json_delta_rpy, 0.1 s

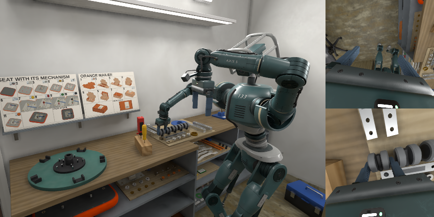R 418 -458 846, 7 -18 -98, -93 -38 1, 53. L 431 213 1202, 0 0 -100, 0 -100 0, 110. Base. Camera 794 935 1408, -26 -93 -25, -96 26 1

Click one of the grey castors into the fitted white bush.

{"right": {"position": {"x": 0.0, "y": 0.0, "z": -0.3}, "grip": 0.13}}
